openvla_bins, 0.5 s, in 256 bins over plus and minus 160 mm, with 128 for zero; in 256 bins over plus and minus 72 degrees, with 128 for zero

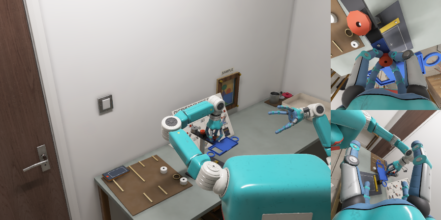R 557 48 1683, -95 22 -22, -30 -45 84, 126, tips 0 -73 123, 72 0 123, 0 72 123, -72 0 123. L 261 153 1848, 1 87 49, 50 -43 75, 21, tips 0 16 121, 17 0 122, 0 -18 122, -17 0 122. Base. Camera 1253, -3 -88 -47

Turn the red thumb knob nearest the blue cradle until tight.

128 128 128 128 128 128 255 128 128 128 128 128 128 128 128 128 128 128 128 128 128 128 129 218 180 12 128 128 128 128 128 128 128 128 128 128 128 128 128 128 128
